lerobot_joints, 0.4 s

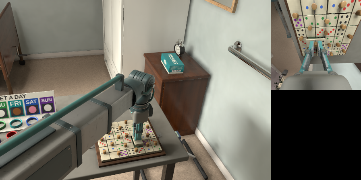R joints 74 86 98 99 0 -86 -136, 229 -630 856, 0 0 -100, 88 -48 0, 11. Torso joints 645. Base. Camera -230 -140 1485, 59 -60 -54, -69 -72 4
{"j1.pos": 74.2, "j2.pos": 85.5, "j3.pos": 98.2, "j4.pos": 98.8, "j5.pos": 0.2, "j6.pos": -85.6, "j7.pos": -135.5, "grip.pos": 11, "t1.pos": 645.0, "forward.pos": 0.0, "left.pos": 0.0, "turn_left.pos": 0.0}

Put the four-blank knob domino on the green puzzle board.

{"j1.pos": 74.2, "j2.pos": 84.7, "j3.pos": 98.5, "j4.pos": 99.2, "j5.pos": 0.2, "j6.pos": -84.8, "j7.pos": -135.4, "grip.pos": 7, "t1.pos": 644.9, "forward.pos": 0.1, "left.pos": 0.1, "turn_left.pos": 0.0}
